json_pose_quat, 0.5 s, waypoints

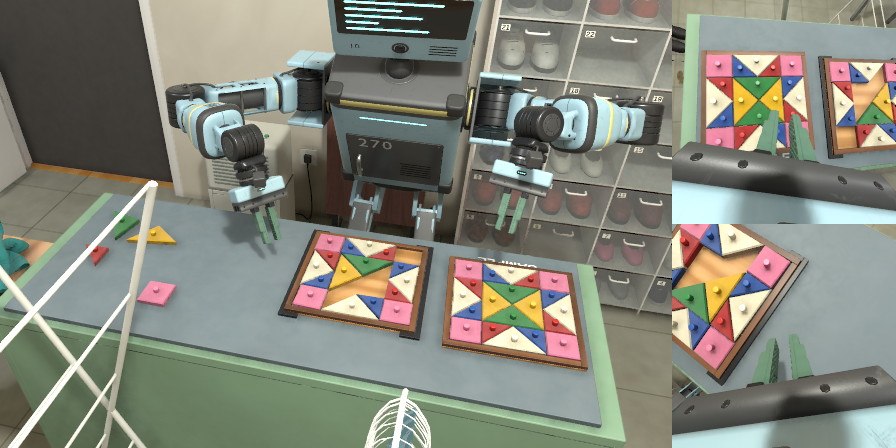R 569 -196 89, 34 36 -87, 73 -68 0, 16. L 524 284 175, 54 -14 -83, -24 -97 1, 15. Base. Camera 1488 163 858, -78 -18 -60, -24 97 1
{"right": {"position": [0.569, -0.196, 0.089], "rotation": [0.102, -0.886, -0.387, -0.236], "gripper": 0.016}, "left": {"position": [0.524, 0.284, 0.175], "rotation": [0.039, 0.949, -0.114, 0.291], "gripper": 0.015}, "base": [0.000, 0.000, 0.000]}

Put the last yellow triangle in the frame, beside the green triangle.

{"right": {"position": [0.561, -0.386, 0.087], "rotation": [0.048, -0.950, -0.181, -0.250]}, "left": {"rotation": [0.039, 0.949, -0.114, 0.292]}}
